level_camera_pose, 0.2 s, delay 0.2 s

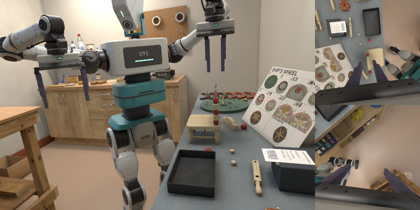R -342 146 728, 0 100 0, -87 0 -49, 128. L 212 84 784, 0 100 1, -97 0 26, 39. Base. Camera 392, -2 25 97, 100 9 0
R415536432500600500413500451128 L553521446500600501403500526039 B500500500

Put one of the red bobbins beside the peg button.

L552533444500600500404500527039
